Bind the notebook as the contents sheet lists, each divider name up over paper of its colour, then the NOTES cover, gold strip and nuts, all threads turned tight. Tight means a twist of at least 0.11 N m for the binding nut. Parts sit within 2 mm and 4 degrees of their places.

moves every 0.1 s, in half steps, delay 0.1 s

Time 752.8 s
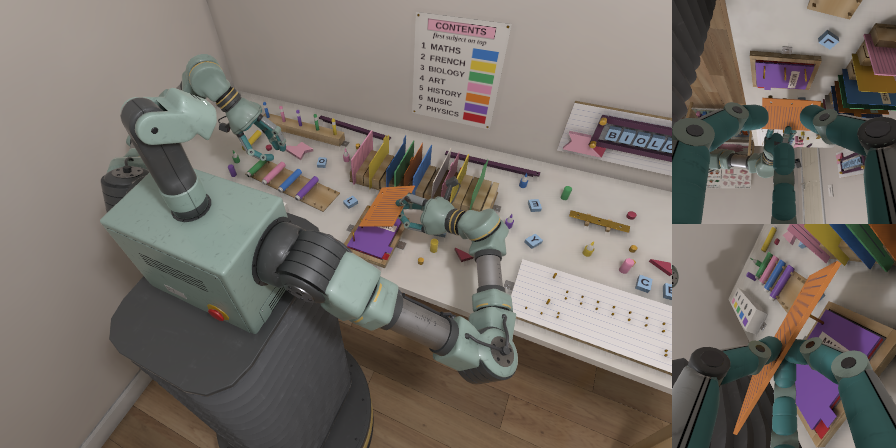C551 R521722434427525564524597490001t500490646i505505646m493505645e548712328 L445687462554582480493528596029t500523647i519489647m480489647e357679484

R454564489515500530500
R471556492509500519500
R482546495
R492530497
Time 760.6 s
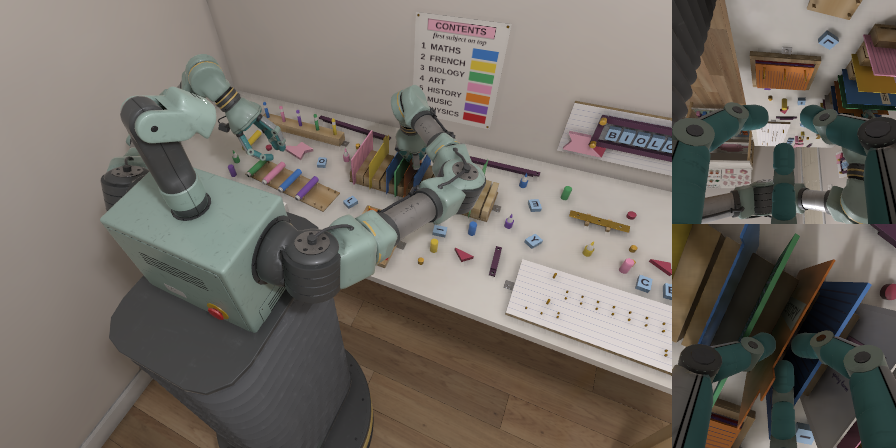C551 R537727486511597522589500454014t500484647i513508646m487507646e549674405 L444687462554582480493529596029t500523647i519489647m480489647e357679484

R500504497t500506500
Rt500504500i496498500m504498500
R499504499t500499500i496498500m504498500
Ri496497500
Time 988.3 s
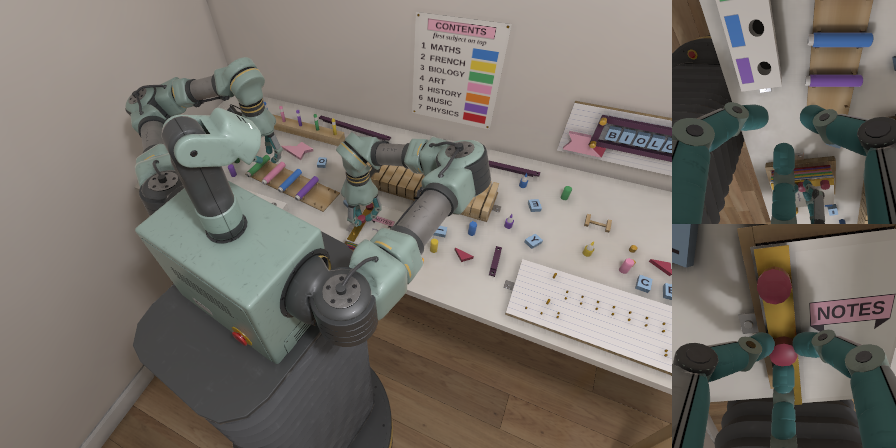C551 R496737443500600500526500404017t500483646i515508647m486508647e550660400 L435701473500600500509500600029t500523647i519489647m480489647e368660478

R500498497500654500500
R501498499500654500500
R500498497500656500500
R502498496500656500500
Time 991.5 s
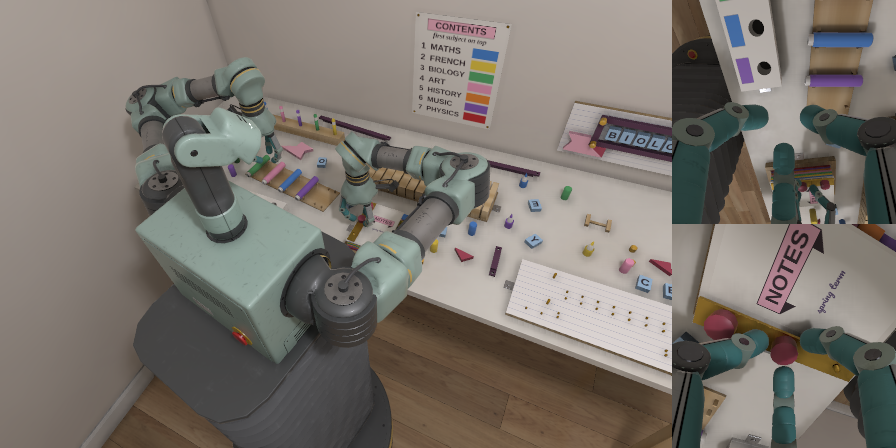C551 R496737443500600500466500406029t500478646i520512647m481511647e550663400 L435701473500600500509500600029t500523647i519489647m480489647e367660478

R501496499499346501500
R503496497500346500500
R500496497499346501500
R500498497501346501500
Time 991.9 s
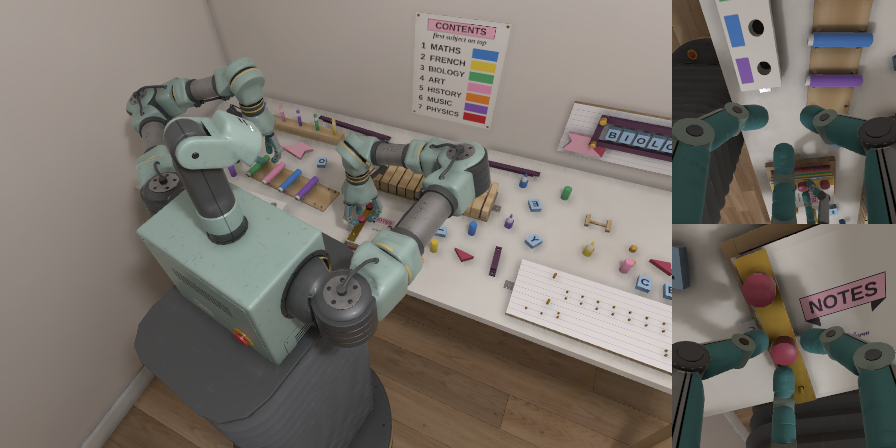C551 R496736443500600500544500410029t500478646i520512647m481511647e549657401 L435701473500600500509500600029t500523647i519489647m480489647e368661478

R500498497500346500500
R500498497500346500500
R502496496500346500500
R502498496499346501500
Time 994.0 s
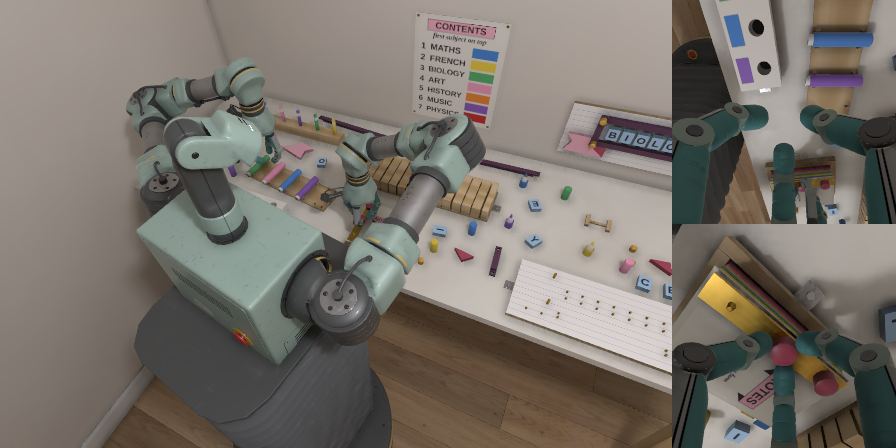C551 R496737443500600500523500597019t500482647i516509647m485509647e544644403 L435701473500600500509500600029t500523647i519489647m480489647e368661478

Rt500501500i499499500m501500500
Rt500504498i495497497m505497497
R501498499500502500500t500506496i492495495m508495495
R500498497500514500500t500506497
R500498497500534500500m507496497
R500496497501570501500i493497497m506497497
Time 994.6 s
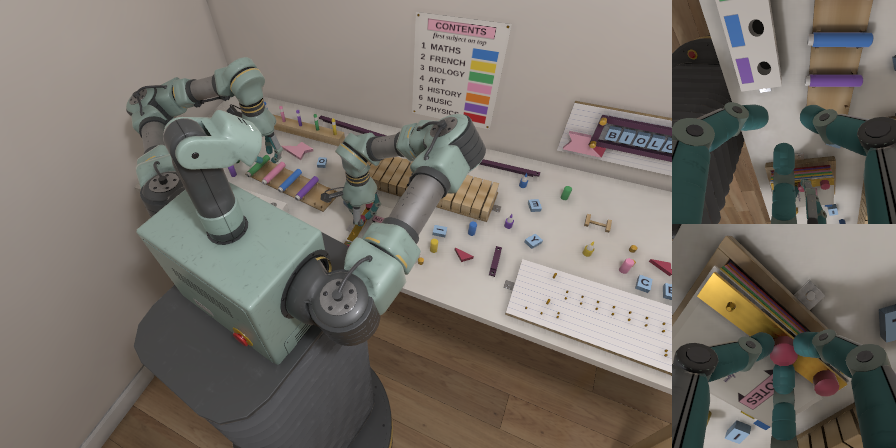C551 R496737443500600500526500597017t500483646i515508646m486508646e544644403 L435701473500600500509500600029t500523647i519489647m480489647e368661478

R500496497501604501500m506496497
R500496497500630500500
R500498497500642500500
R500498497500648500500
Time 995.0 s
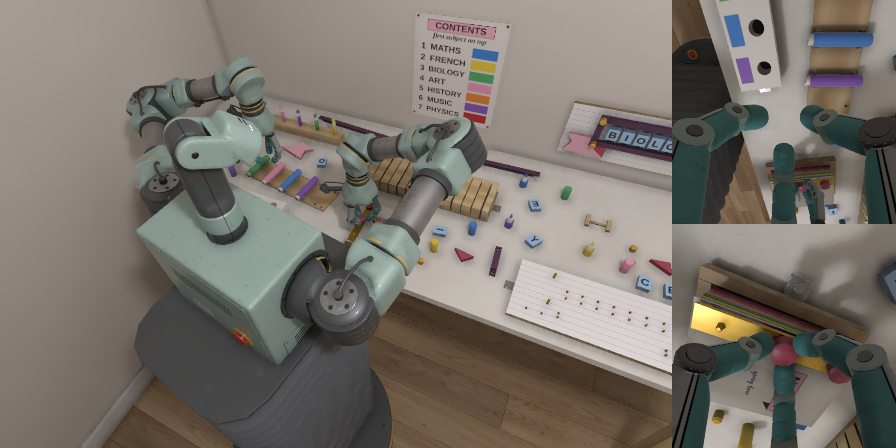C551 R496737443500600500570500571017t500483646i515508646m486508646e545647403 L435701473500600500509500600029t500523647i519489647m480489647e368661478

R500498497500648500500
R500496497500650500500
R500496497501650499500e514538495
R500496497501650499500
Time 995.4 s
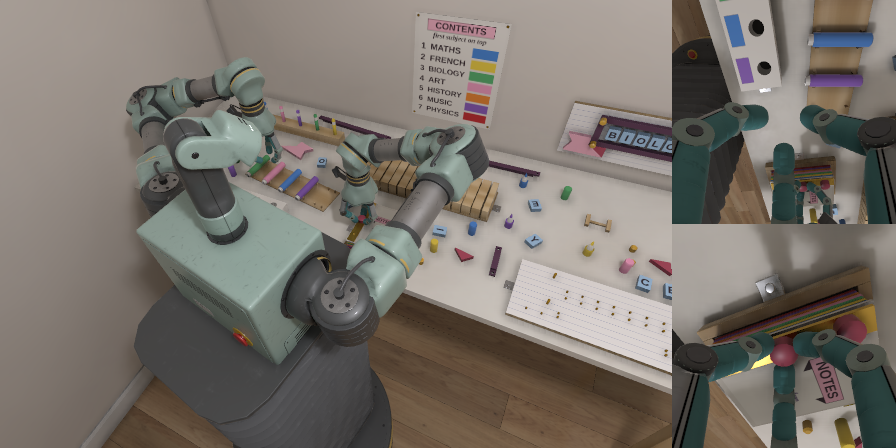C551 R496737443500600500600500501017t500483646i515508646m486508646e547651402 L435701473500600500509500600029t500523647i519489647m480489647e368661478

R500498497501650499500
R500498497500650500500
R501498499500650500500
R501496499500650500500
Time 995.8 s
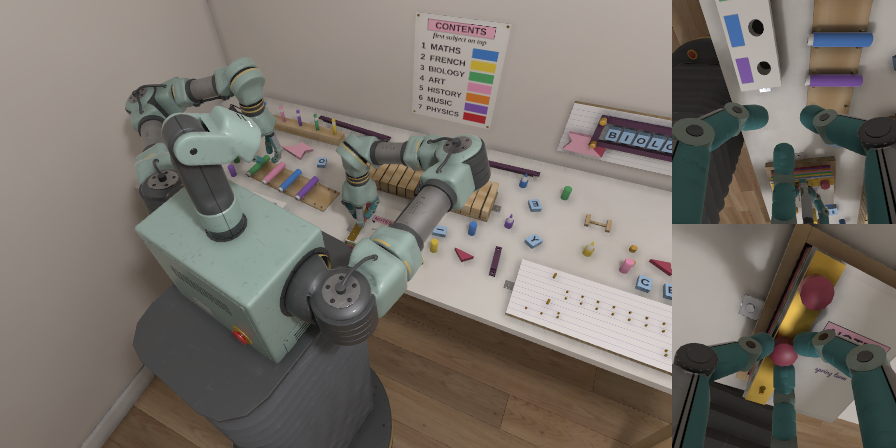C551 R496737443500600500571500430017t500483646i515508646m486508646e549657401 L435701473500600500509500600029t500523647i519489647m480489647e367660478

R500498497500650500500
R502496496501650499500
R502498496501650499500
R502496496500650500500
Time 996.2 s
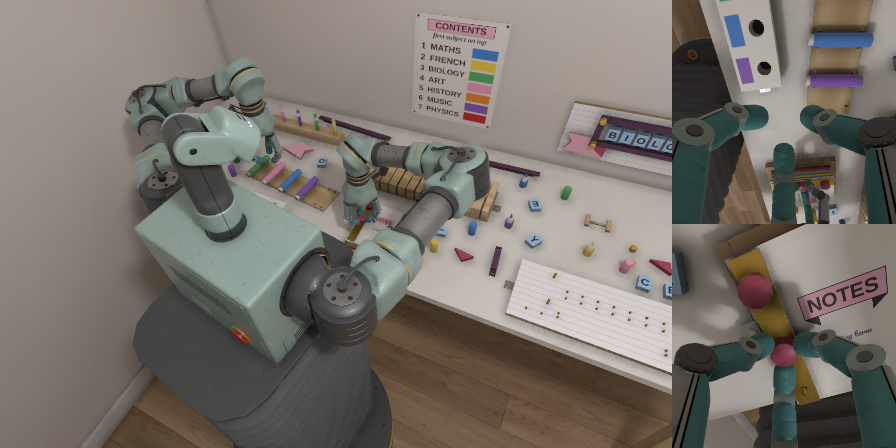C551 R496737443500600500501500400017t500483646i515508646m486509646e550662400 L435701473500600500509500600029t500523647i519489647m480489647e367660478

R500498497500650500500
R500496497500650500500
R500498497500650500500
R500498497500650500500
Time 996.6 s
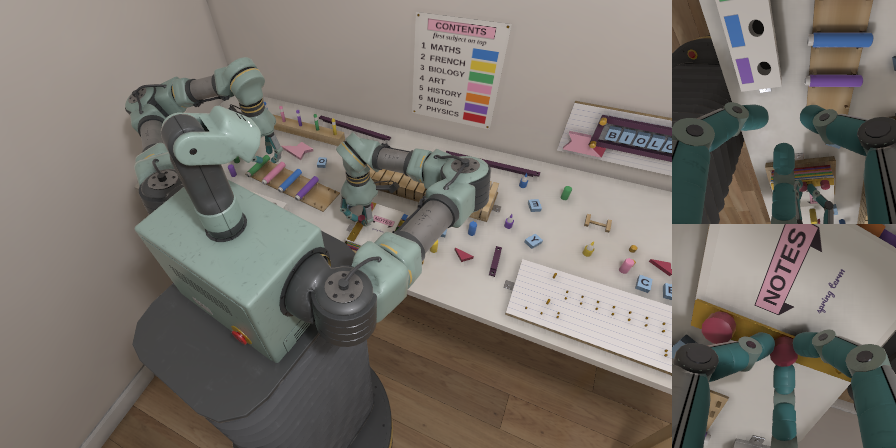C551 R496737443500600500430500429017t500483646i515508646m486509646e551669399 L435701473500600500509500600029t500523647i519489647m480489647e367660478

R500498497500648500500
R502496496500648500500m506494497
R502496496500642500500
R502496496500606500500
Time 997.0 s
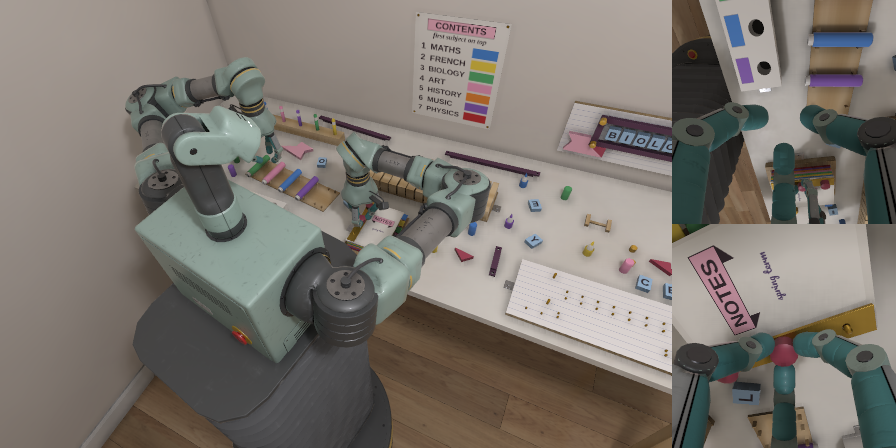C551 R496737443500600500400500498017t500483646i515508646m486509646e550676397 L435701473500600500509500600029t500523647i519489647m480489647e367660478

R500498497500564500500t500505498i492499497m506492496
hold
hold
Ri492501497m505491496
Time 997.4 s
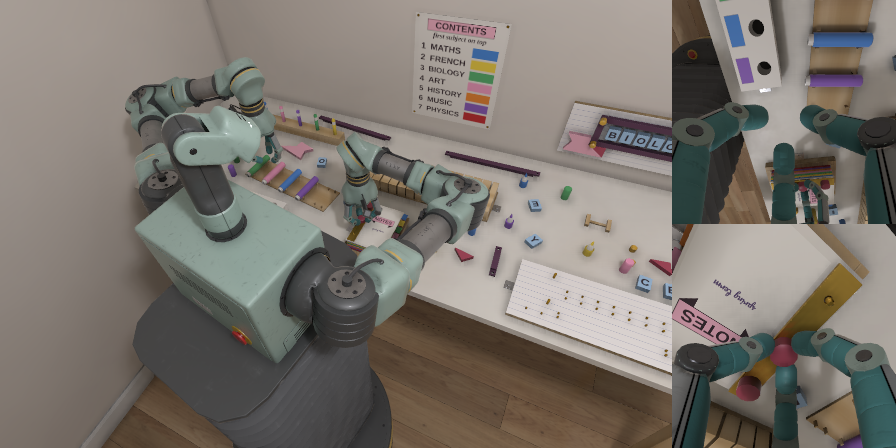C551 R496737443499600500406499534017t500483646i515507646m486510646e550678397 L435701473500600500509500600029t500523647i519489647m480489647e367660478

hold
Rt500506497i489500496m507489495
Rt500511495i484497492m512486491
R500498497500504500500t500514493i481495489m516484488
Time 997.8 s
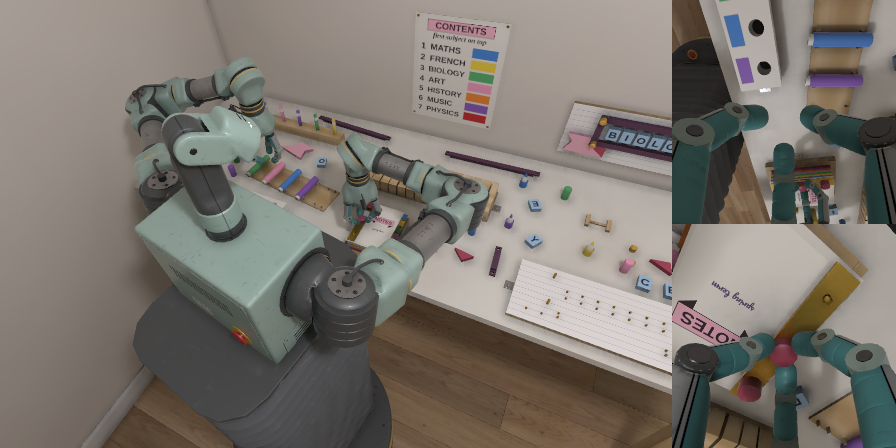C551 R496737443500600500406499535017t500483646i515507646m486510646e550678397 L435701473500600500509500600029t500523647i519489647m480489647e367660478

R500498497500516500500i481495490
R501496499500530500500
R501496499500540500500
R501496499500546500500
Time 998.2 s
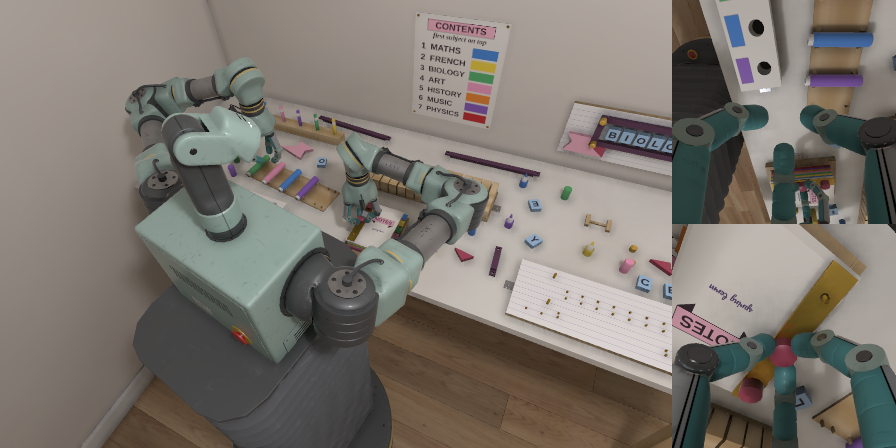C551 R496737443500600500410500543016t500484646i514507645m486509646e550679397 L435701473500600500509500600029t500523647i519489647m480489647e367660478

R502496496500548500500
R502496496500546500500i481496490m515483488
R502496496500534500500
hold
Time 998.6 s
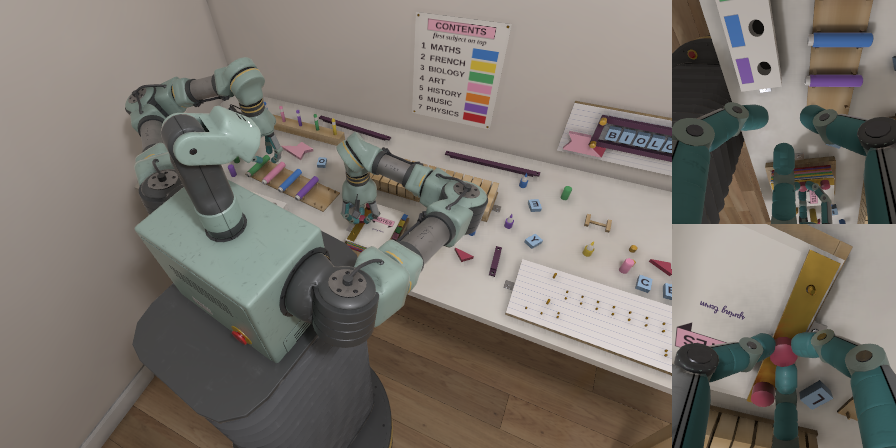C551 R496737443499600500422500563016t500484646i514507645m487510646e549681396 L435701473500600500509500600029t500523647i519489647m480489647e367660478

R500496497500510500500m513481489
hold
hold
Ri481497491m513480489
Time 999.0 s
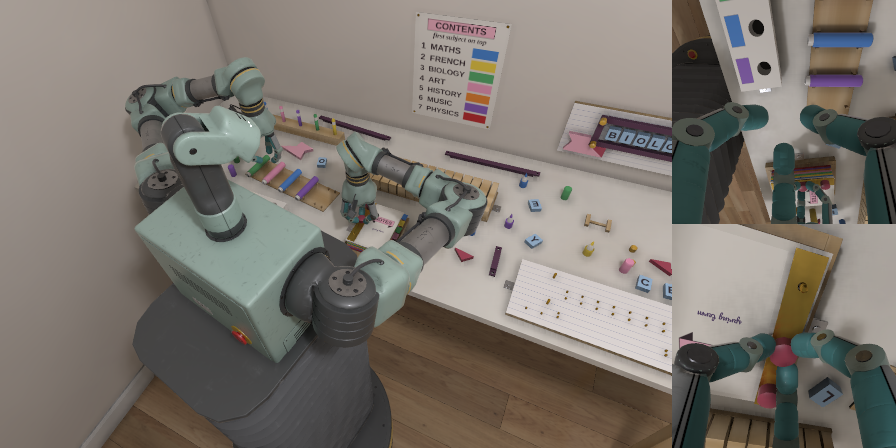C551 R496737443500600500426500567016t500484646i514507645m487510646e549682397 L435701473500600500509500600029t500523647i519489647m480489647e367660478

Rt500510495i485498493m512488491 L500498500
Rt500503499i495499498m503495498 L494506514
Rt500499500i501500500m499500500 L489516532500502500500
Rt500498500i502501500m498500500 L483530560500504500500
R500494497t500497500i502502500m497501500 L476542583
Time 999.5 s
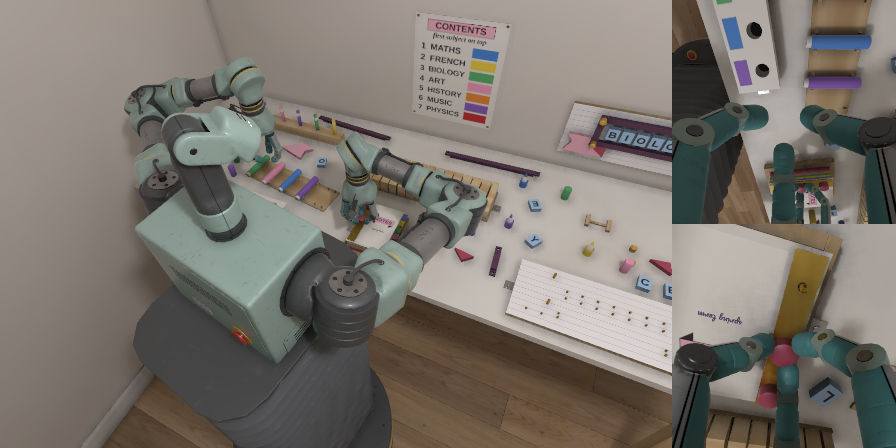C551 R496737443499600500426500568019t500482646i515507646m486512646e549682397 L434703476500600499509501600029t500523647i519489647m480489647e366661477

R500478497t500497500i502502500 L472550604500506500500
R503458494m498500500 L467556617
R513434479t500498500i502501500m497500500 L466558621503506500500
R528422457i502502500m497499500 L464556625503506500500
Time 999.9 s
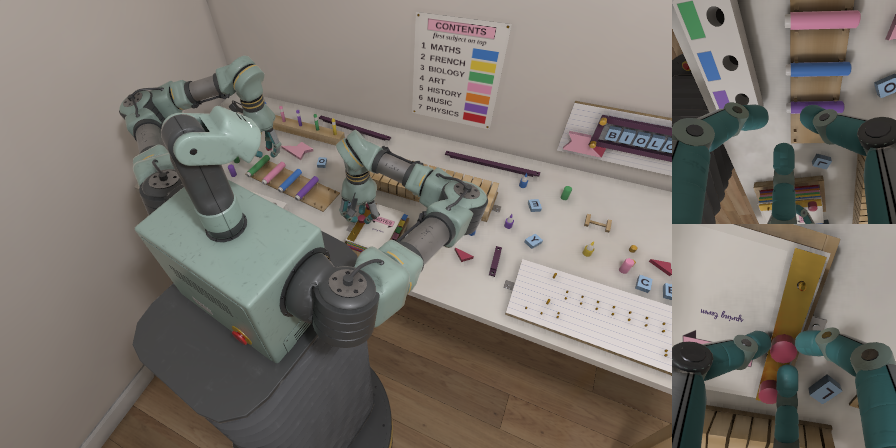C551 R496734443500600500426500568024t500479646i517509646m484513646e550679397 L430711491501600498512501599029t500523647i519489647m480489647e363663475

R547426428t500498500 L463550626503508500500
R566438404m498499500 L464542628
R578458388i501501501 L464534631503508500500
R584472379 L465528632
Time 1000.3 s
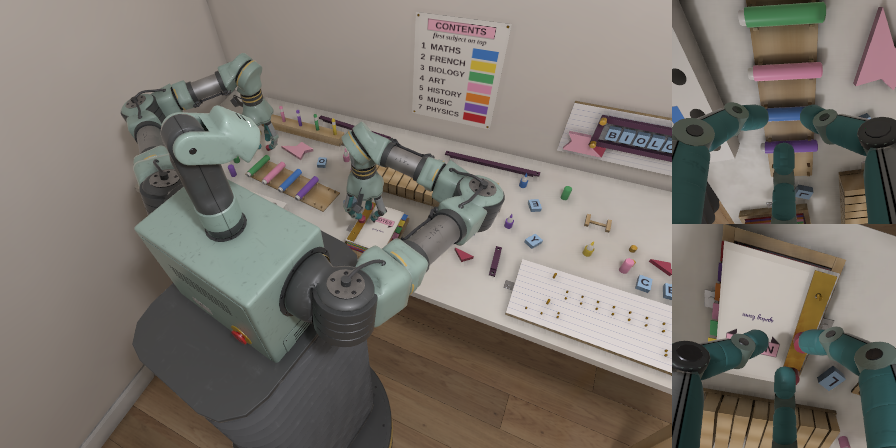C551 R503723433500600500426499568028t500477646i519511646m481511646e561673388 L425719511501600499515501599029t500523647i519489647m480489647e365665476

R588480378 L464536631503506500500
R591482381 L465548624501506501500
R598480388 L469564607501506501500
R606476397 L475572587
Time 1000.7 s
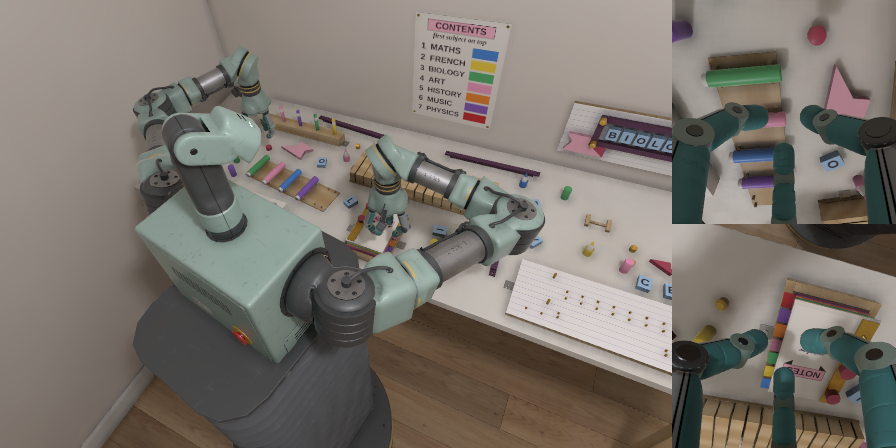C551 R517720415499600501426499568029t500477646i520512647m480511646e573671369 L420725532501600499519501598029t500523647i519489647m480489647e374667480

R614472406 L483566563503504500500
R619470410 L489552544
R617470408 L494530525
R613470404
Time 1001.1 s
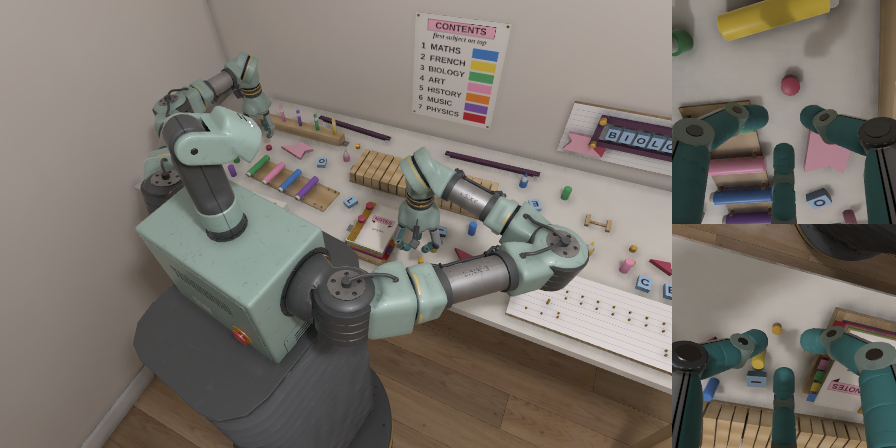C551 R534716401499600500426499568029t500477646i520512647m480511646e581666345 L417735542500600499521501598029t500523647i519489647m480489647e381671482

R608472398
R603472394
R599474390
R594474387
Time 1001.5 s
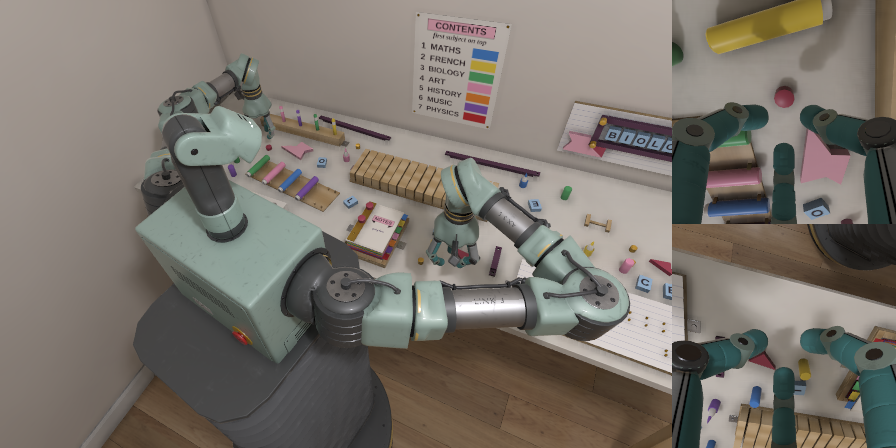C551 R551712385499600500426499568029t500477646i520512647m480511646e582662320 L417737543500600499521500598029t500523647i519489647m480489647e382671482

R588474381
R578472376 L500498497
R569472369
R556472364
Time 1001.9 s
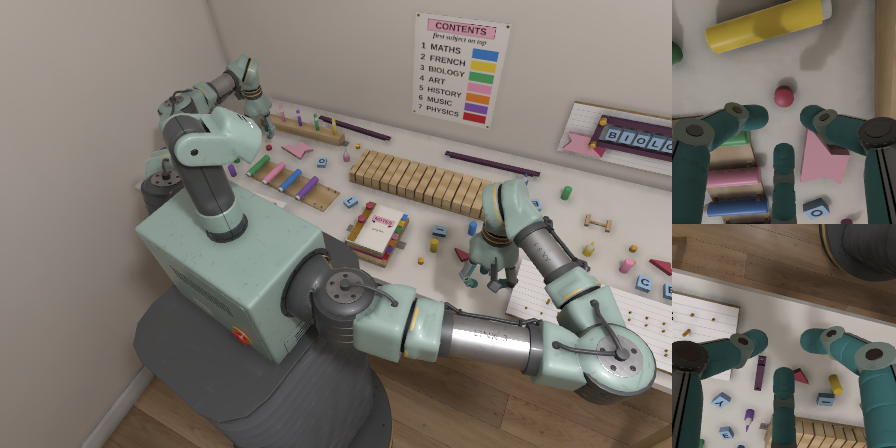C551 R564709368500600500426499568029t500477646i520512647m480511646e576658295 L417737543500600500521500598029t500523647i519489647m480489647e382671482

R551472361
R545472361e424494371
R535472365e421498385
R526474376e425500403
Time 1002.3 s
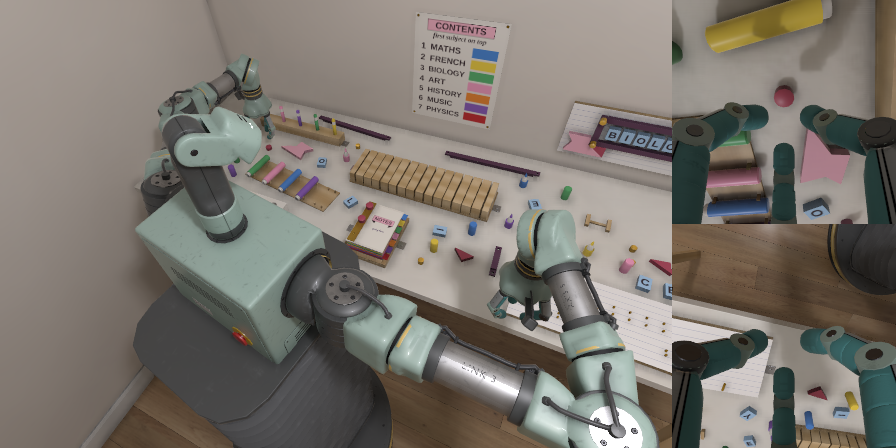C551 R572705347500600500426500568029t500477646i520512647m480511646e564656275 L417737543500600500521500598029t500523647i519489647m480489647e382671482

R516478397e436500423
R509482422
R504488452
hold
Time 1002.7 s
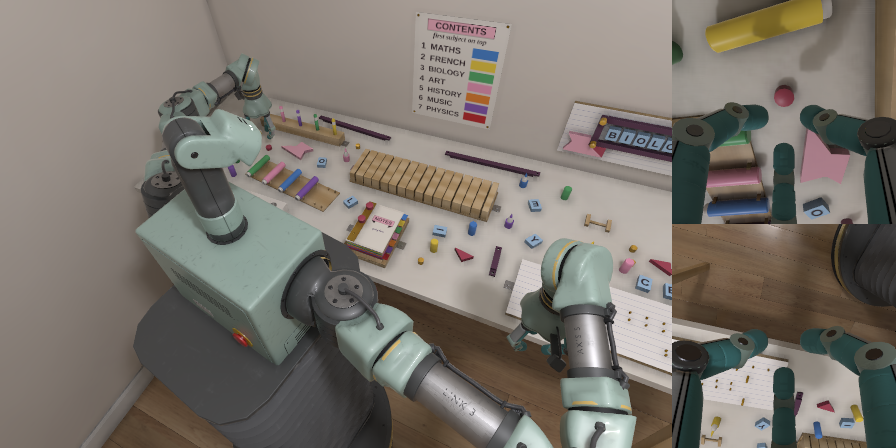C551 R575702331500600500426500568029t500477646i520512647m480511646e555656264 L417736543500600500521500598029t500523647i519489647m480489647e382671482

R499496490
hold
hold
hold
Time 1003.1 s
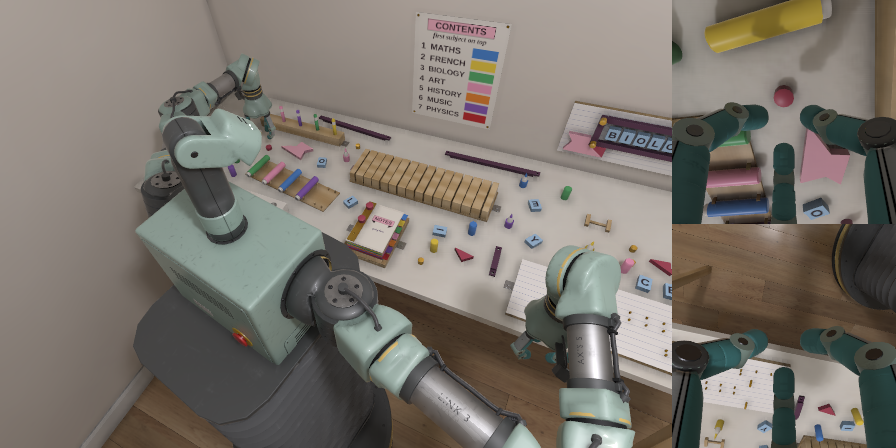C551 R575701329500600500426500568029t500477646i520512647m480511646e554656263 L417737543500600500521500598029t500523647i519489647m480489647e382671482

hold
hold
R497498500
hold
hold
L499496499
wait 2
L496520498
L496544498
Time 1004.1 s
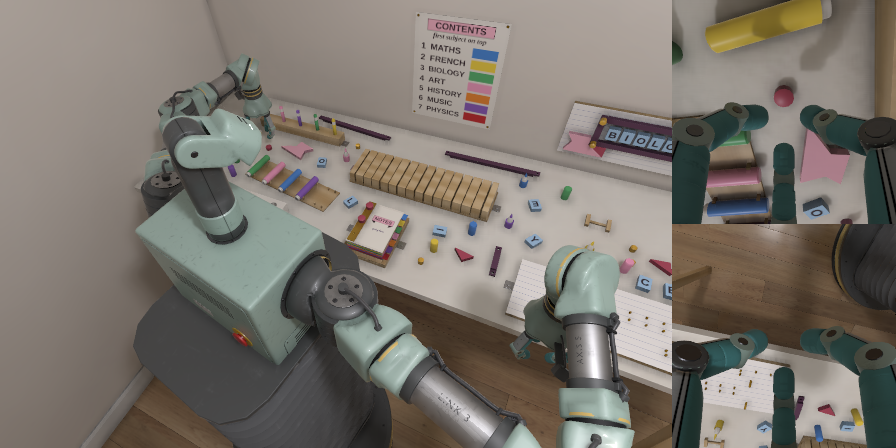C551 R575701329500600500426500568029t500477646i520512647m480511646e554656263 L417736543500600500521500598029t500523647i519489647m480489647e382672482

L497564497
L499566499
L499560499
L499550499
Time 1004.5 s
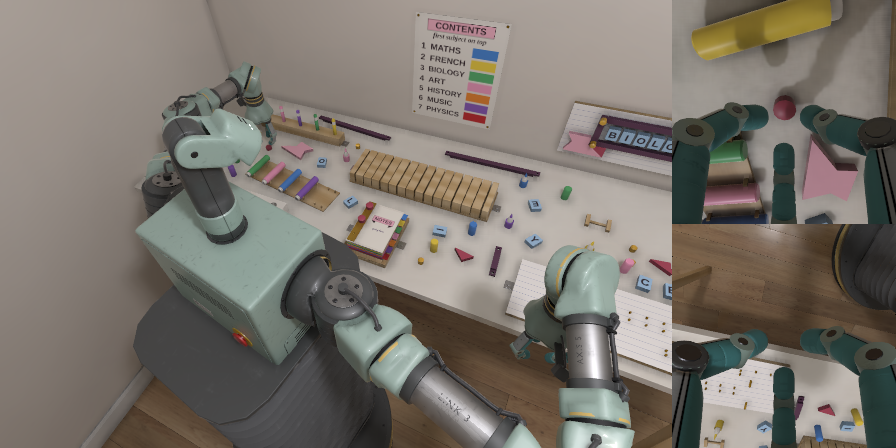C551 R575701329500600500426500568029t500477646i520512647m480511646e554656263 L417746543500600499521501598029t500523647i519489647m480489647e385677481

L497532497
L497516497
hold
hold
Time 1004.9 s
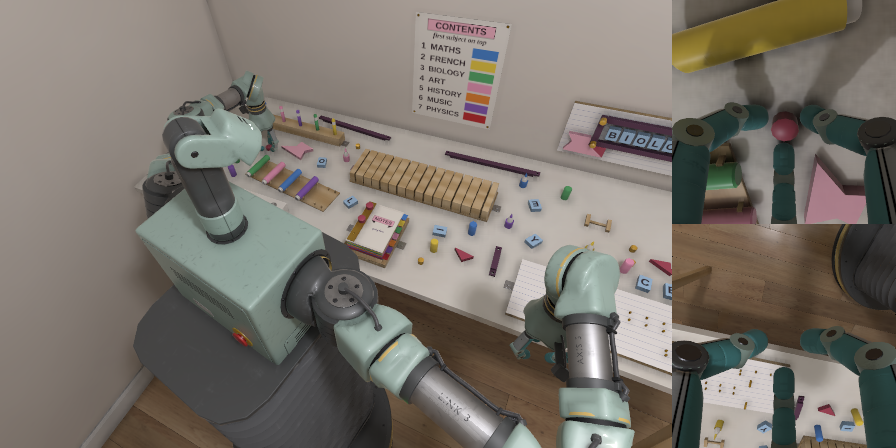C551 R575701329500600500426500568029t500477646i520512647m480511646e554656263 L417751543500600500521500598029t500523647i519489647m480489647e386679481

hold
Lt500495500i495503500m505503500
hold
Lt500495500i495503500m505503500
Lt500495500i495503500m505503500
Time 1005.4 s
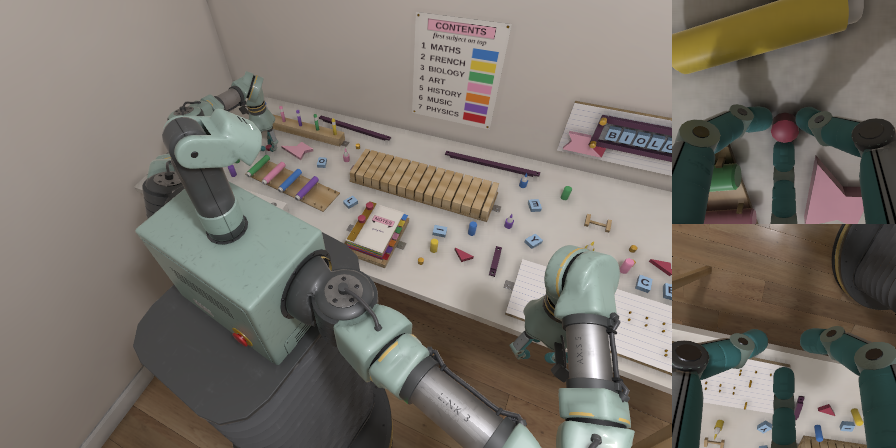C551 R575701329500600500426500568029t500477646i520512647m480511646e554656263 L417751543500600500521500598020t500518647i516491647m484491647e386679481

Lt500499499i498501499m502501499
Lt500494497i492504496m508505496
Lt500490495i486508492m514508492
Lt500487494i483509490m517510490
